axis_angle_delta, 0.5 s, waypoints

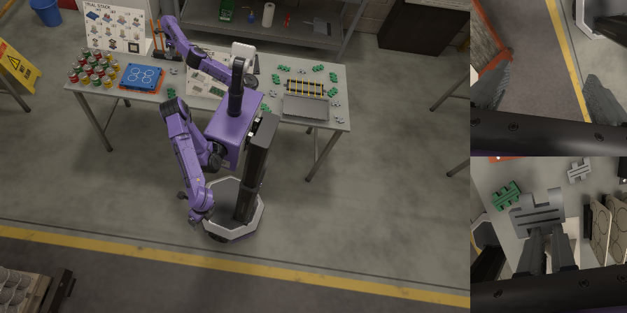R 616 -443 243, 0 0 -100, 28 -96 0, 13. L -7 473 355, 0 0 -100, -29 -96 0, 94. Base. Camera -201 816 1525, 13 -49 -86, -93 -37 7

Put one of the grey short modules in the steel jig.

right position: -6.4 -2.5 10.4; rotation: 0.48 -0.73 -0.49 0.2; gripper: 0.0
left position: -0.1 0.0 0.1; rotation: -0.68 0.32 -0.66 0.3
base: 0.0 0.0 0.0
